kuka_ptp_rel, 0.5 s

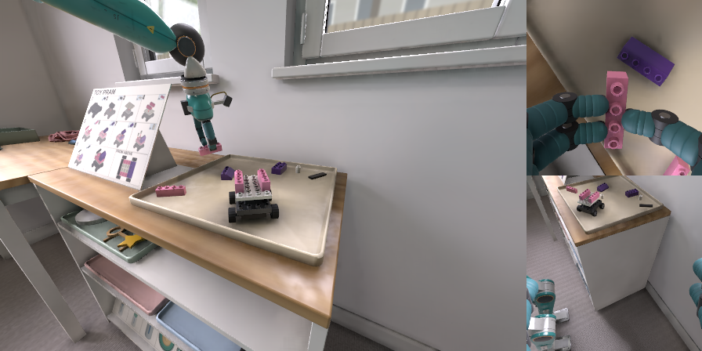R joints 17 68 44 118 128 -89 49, 363 -303 294, 22 82 -52, 97 -23 5, 126, tips 0 -75 146, 12 74 147, -12 74 147. L joints 88 106 -79 111 -96 62 -82, 471 485 98, 24 15 -96, -38 -89 -24, 10, tips 0 14 130, 12 -12 130, -12 -12 130. Torso joints 406. Base. Head 38 22. Camera 171 57 211, 73 57 -37, 62 -79 0

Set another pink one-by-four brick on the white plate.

R: PTP_REL {A1 -0.01, A2 0.02, A3 0.17, A4 0.06, A5 0.07, A6 -0.02, A7 0.08}
L: PTP_REL {A1 7.45, A2 -9.90, A3 3.59, A4 8.85, A5 7.77, A6 13.16, A7 -0.08}
L: GRIP(0.0)
